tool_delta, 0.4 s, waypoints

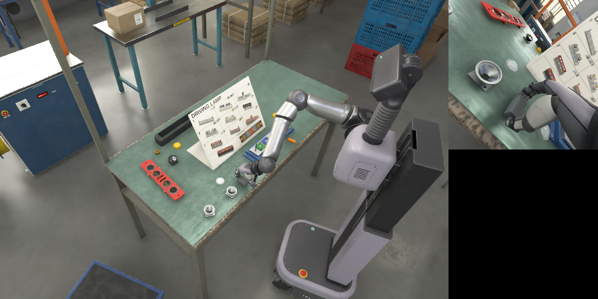R 104 1090 816, 0 100 1, -75 -1 66, 44, tips 13 10 105, 20 68 106, 5 67 105, -8 34 55. Base. Camera 1915, 1 74 68, 100 -1 0

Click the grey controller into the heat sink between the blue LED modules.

R500500500500500500481t500504500i500493500m499496500r500500500 B500500500
